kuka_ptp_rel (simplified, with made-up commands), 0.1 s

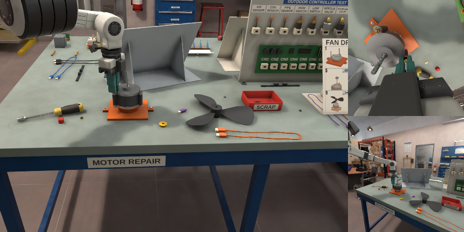R joints -52 81 106 97 -79 -76 60, 775 14 988, 0 0 -100, -96 29 0, 9. Torso joints 566. Base. Camera -211 -298 1479, 86 8 -51, 11 -99 4

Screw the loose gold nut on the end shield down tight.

PTP_REL {A1 0.15, A2 0.53, A3 0.64, A4 0.00, A5 -0.39, A6 0.75, A7 11.39}
GRIP(0.0)
